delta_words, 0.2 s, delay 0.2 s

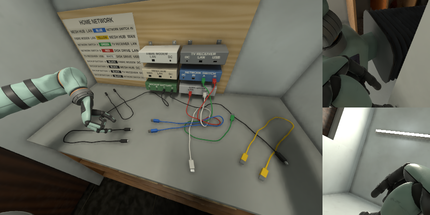R 135 -248 198, -52 -36 77, -30 -77 -56, 16, tips 13 20 104, 13 60 105, 6 36 62. L -205 294 226, 73 68 -1, 0 1 100, 16, tips 13 -20 104, 13 -60 105, 5 -36 62. Base. Head 17 27. Camera 415, -6 70 71, 100 9 0

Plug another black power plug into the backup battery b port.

R right 0 open 1t500501500i500500500m500501499 L left 1 down 66 near 1 tipaway 0 close 1t499501500i500500500m500500500 B500500500
